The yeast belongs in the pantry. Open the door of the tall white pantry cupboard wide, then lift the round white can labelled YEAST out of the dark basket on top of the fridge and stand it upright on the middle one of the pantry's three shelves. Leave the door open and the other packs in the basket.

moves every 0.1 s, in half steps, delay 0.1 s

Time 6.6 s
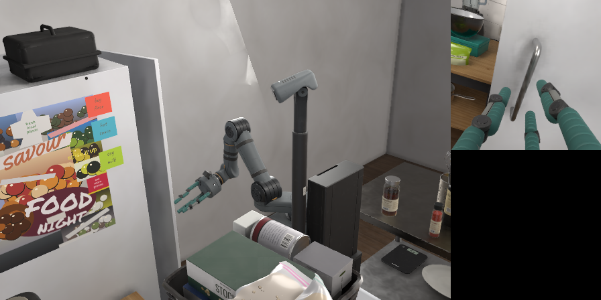C525 R431765673426525437452416524046e497691704

R467518472
R475512478501502498500
R484506487
R490504493
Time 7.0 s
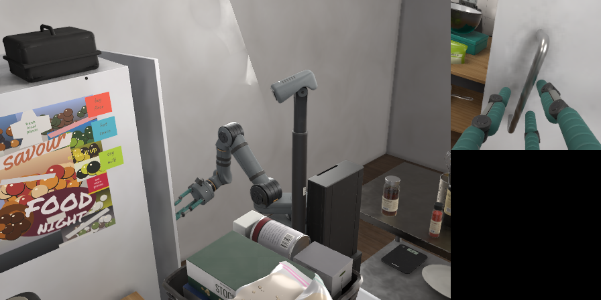C525 R424769667426526438451416523046e490694700

hold
R498500499
hold
R500500500500500500460
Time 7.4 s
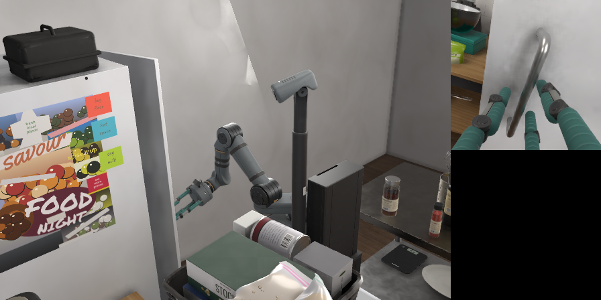C525 R422770666426526438451416523046e489694699

R500500500500500500460
R500500500500500500460
R500500500500500500460
hold
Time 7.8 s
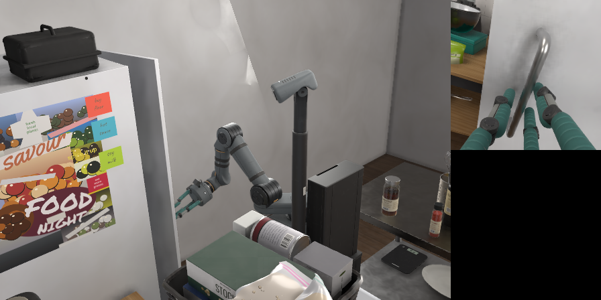C525 R422770666426526438451416523033e489694699

hold
hold
hold
hold
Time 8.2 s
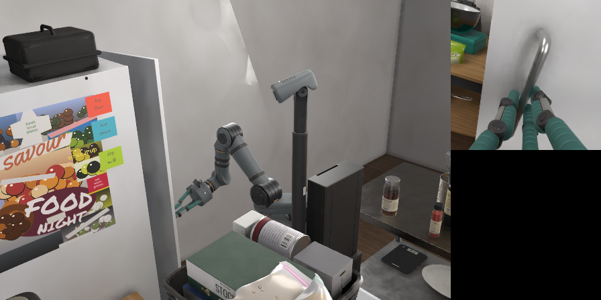C525 R422770666426526438451416523020e489694699

hold
R501500503
R504500506
R511500514
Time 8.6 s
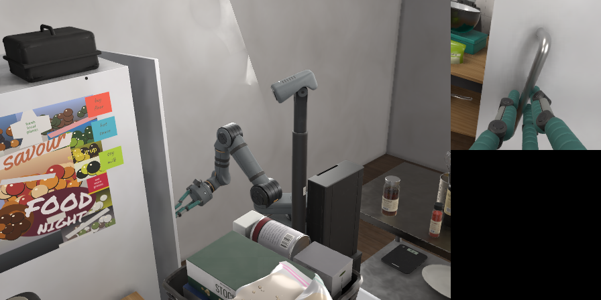C525 R423770666426526438450416523019e489694699

R518498527500502500500
R526498545
R535498563500506500500
R540498579
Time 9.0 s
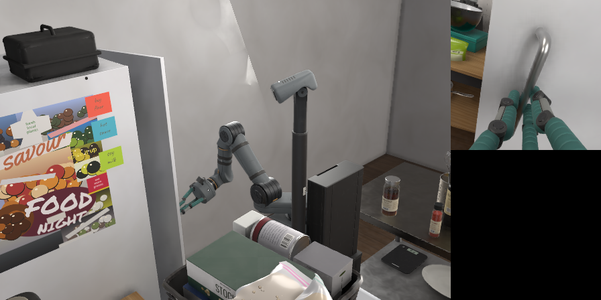C525 R427770672427527437450416522019e492694703

R543498592
R541498600500508500500
R537498602500510500500
R530498603499510502500
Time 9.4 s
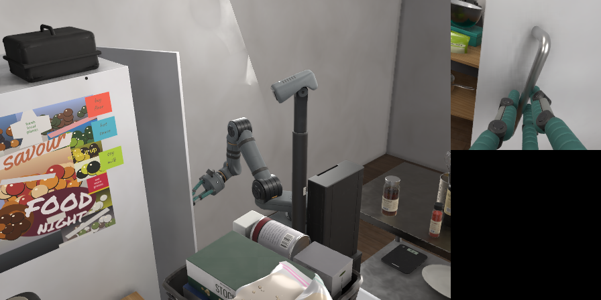C525 R438770691426527438450416523019e500695716

R525496605499510502500
R519496607
R514496608500510500500
R509496610
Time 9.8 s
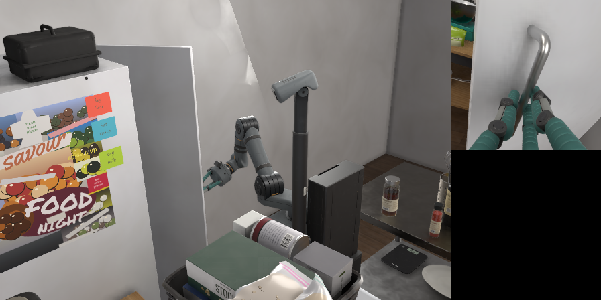C525 R445770712425527440451416524019e509697729

R504496610499510502500
R498496609499512502500
R494496607
R488494597499510502500
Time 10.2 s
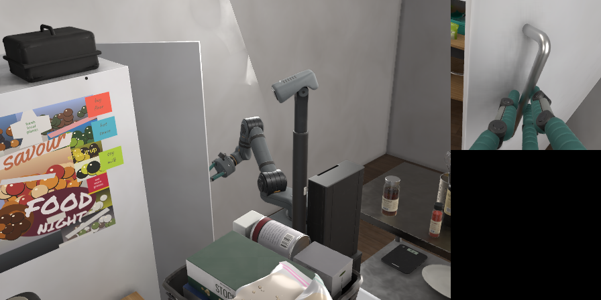C525 R449770735423527442452416525019e515703740

R486494585
R484494562
R484494539499506502500
R485494520
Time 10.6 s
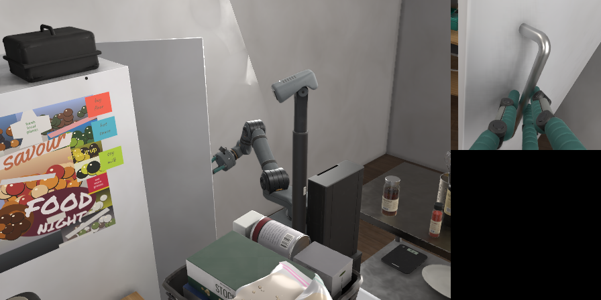C525 R450770750422527444452416526019e518710749

hold
hold
hold
R487494495497502501514
hold
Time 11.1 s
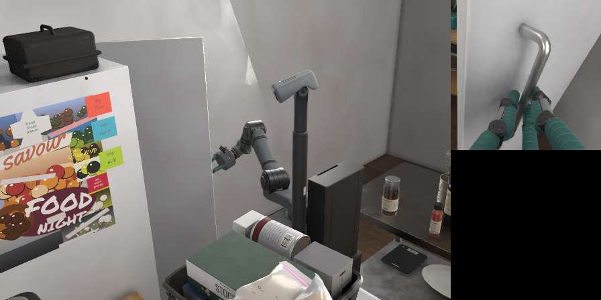C525 R449770753421527445453416527019e519711750

hold
hold
hold
hold
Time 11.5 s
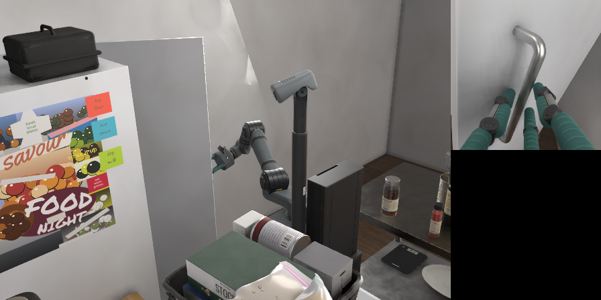C525 R448769753421526445453416528033e518711750

R503498504
R510496507
R526494516500502500500
R545492521501506498500
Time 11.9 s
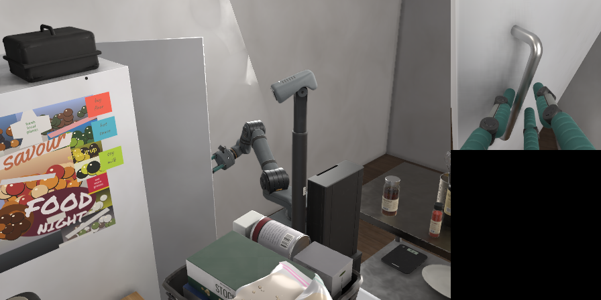C525 R449769753420526445453416528033e519711750

R566492520501512498500
R585492514502518496500
R588496500503524495500
R579498482504528493500
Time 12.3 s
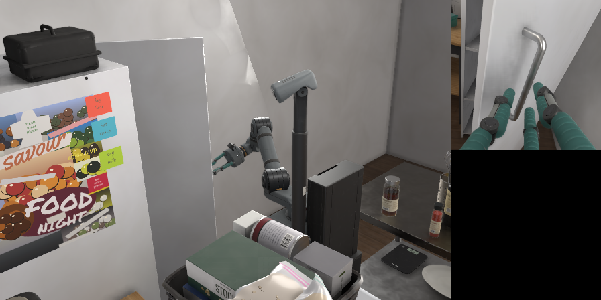C525 R462767757416528453455417532033e529705750

R559500460503532490467
R537498441503532490500
R517496423502532487500
R504494414500534487500e489438373
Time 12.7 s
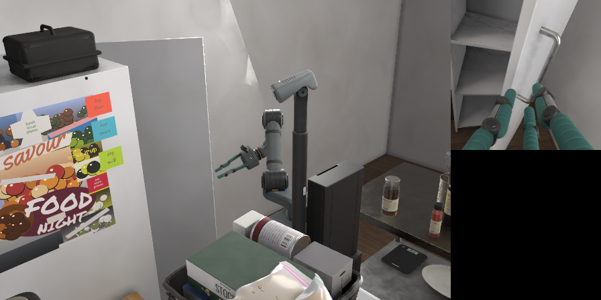C525 R476767750409534476459418540027e539692736

R489492416500534487500e471450359
R473492425502532487500e459458357
R455494443499532488500e445472357
R435492464498534490500e438480358
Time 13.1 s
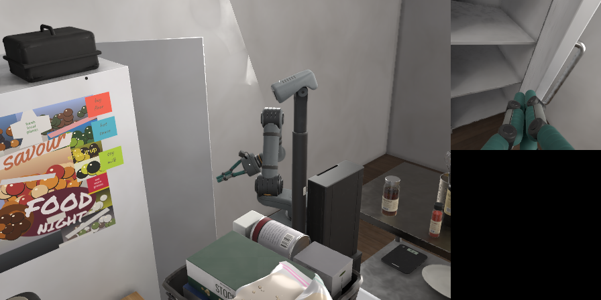C525 R474765733409542501464421550002e535681708

R419490478499536493500e443488365
R407488493499536493500e449492372
R405488505499536493500e454498393
R408488513500534496500e462504417
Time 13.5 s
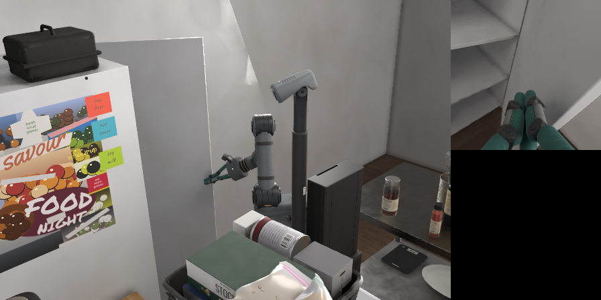C525 R457763728415547523473424559002e522678680

R417490525499530497500e465510450
R430492536499524497500e465512480
R445494550501516498500
R457498566502510501500
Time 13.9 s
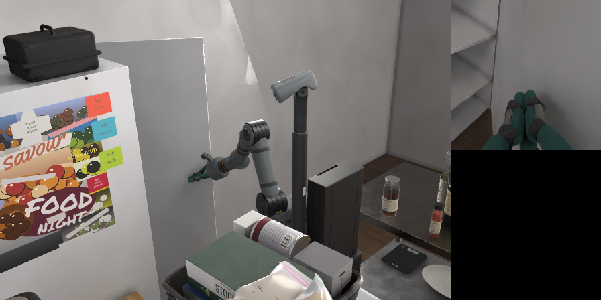C525 R440761733423550540484425564002e515680669

R466498584501506503500
R472504594498504499500
R484502597500502500500
R489500596
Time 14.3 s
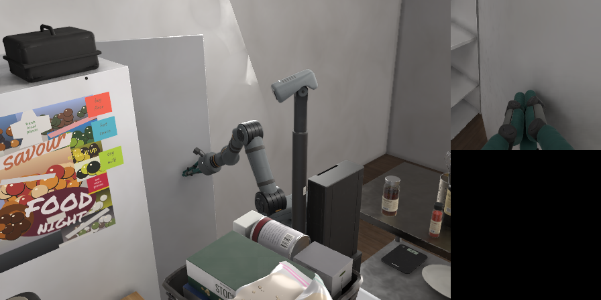C525 R433761746425550544488425565002e509683678

R488496597503500504500
R485496600
R481496598503500504500
R478498595
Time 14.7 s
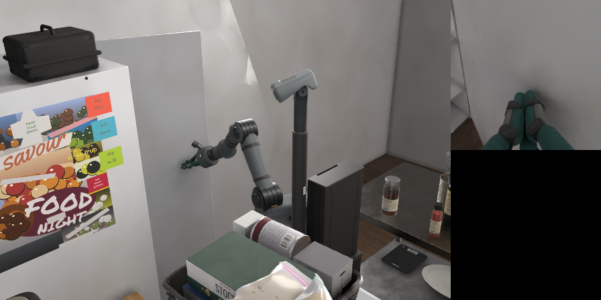C525 R430761767425549545489424564002e505688694

R476498591503500504500
R471498586
R469498578503500504500
R468498576503500504500
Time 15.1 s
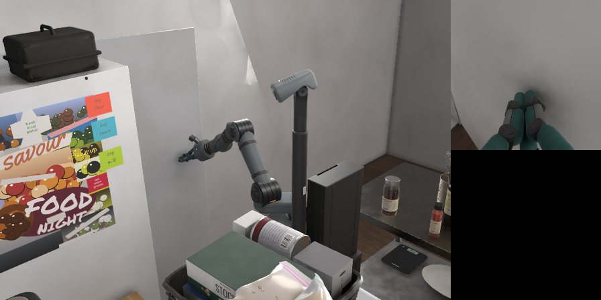C525 R425761789424548545489424564002e502694710

R467498568
R466498566503500504500
R466500561
R466500557
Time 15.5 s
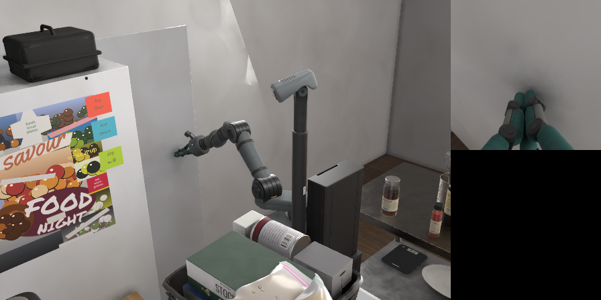C525 R418761804424546545491423563002e499701723

R466498552501500503500
R465498550
R468498544
R474498538501500503500
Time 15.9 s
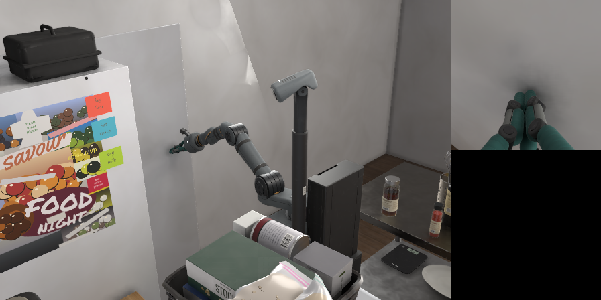C525 R411761815423545545492423563002e497709734

R478500529
R484500519
R491500509502500501500
R496498503
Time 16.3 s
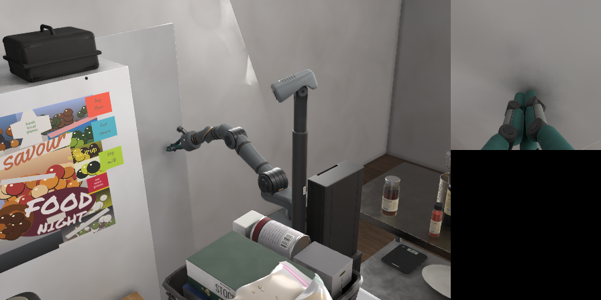C525 R406761822423544546492422563002e496716741

hold
R500500500
hold
R502496496
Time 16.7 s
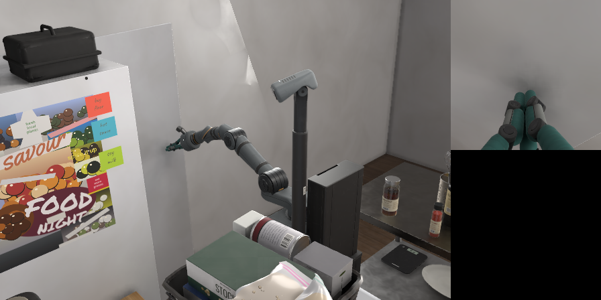C525 R406760823423544546493422562002e495716741

R505488489497498501500
R511474474496496500500
R518458460493494501500
R523444442490490502540
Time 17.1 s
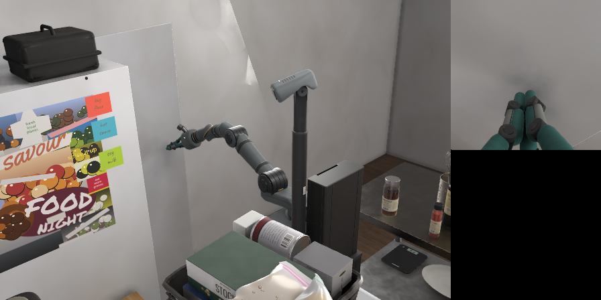C525 R407758820422544544492423563002e497713739

R529432431488488501540
R532426424487488500540
R535426423486486502540
R532426424486486502540
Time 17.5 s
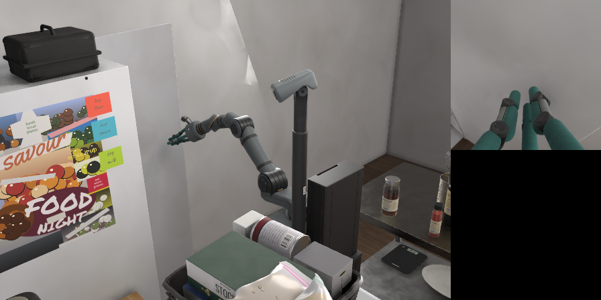C525 R413741805418546534488428569021e503698731

R533426427485486499540
R532424424485486499540
R532424424486486502540
R532424424486486502540
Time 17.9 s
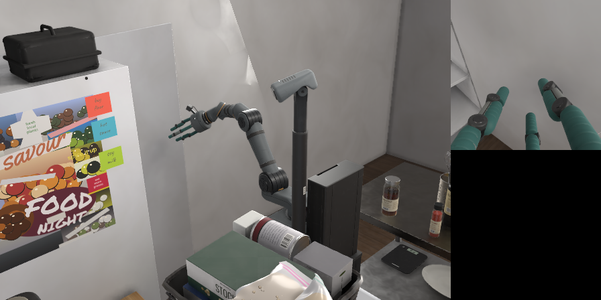C525 R420725789415548522482435574057e512687723

R534424425486486502500
R534424425486486502500
R532424424487486500500
R532424424487486500500
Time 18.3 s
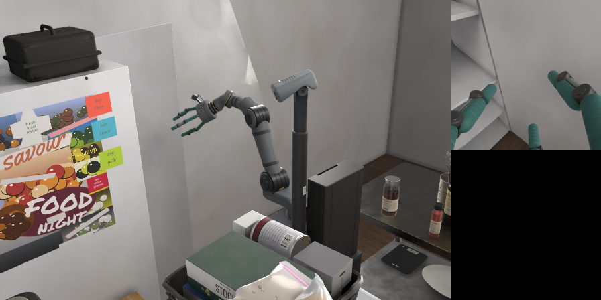C525 R427709773413548509477442578092e520681716

R532424424486486502500
R533424427486486502500
R534422425486486502500
R531428431486488502500
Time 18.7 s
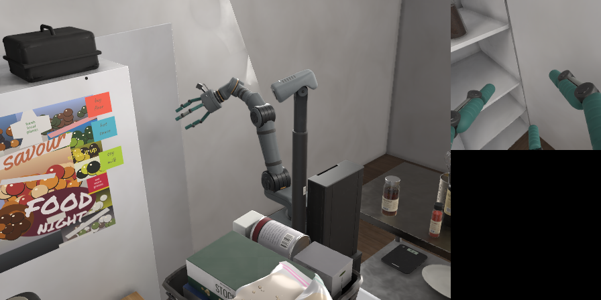C525 R434692757412547497470449581092e526678711

R526436437488488501500
R520450452491490500500
R514468469493494501500
R508484484496496500500
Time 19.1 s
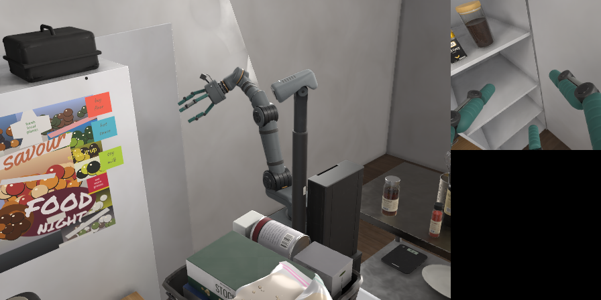C525 R439680745412546488465455582092e528677710

hold
hold
R498500499
hold
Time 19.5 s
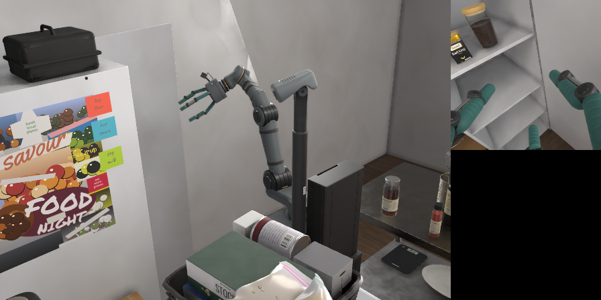C525 R440678743412546486464456582092e529677711

R500496500
R500490500e501494503
R500482500e503482499
R500472500e503470499
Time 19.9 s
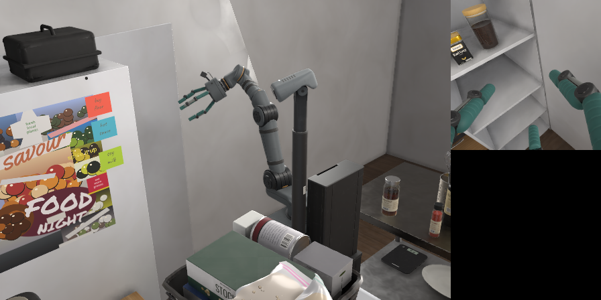C525 R440677743412546486464456582092e528677711

R502462501e500462500
R502454501e499458502
R499448502e496460507
R500450500e496460507
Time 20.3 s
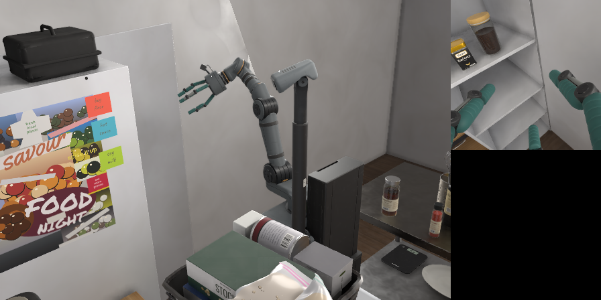C525 R440668743412546486464456582092e529669712

R500456500e499460502
R500458500e501458498
R500458500e501458498
R499458502e500458500
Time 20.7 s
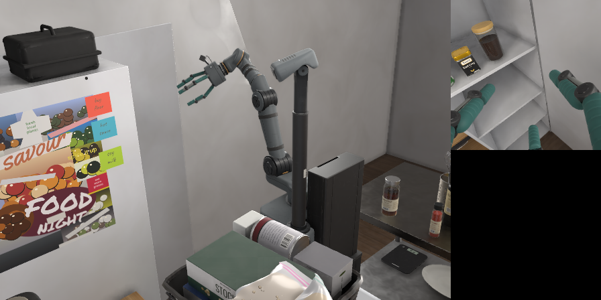C525 R440658743412546486464456582092e528661713

R499456502e500458500
R500458500e501456498
R500458500e502456496
R500456500e501456498
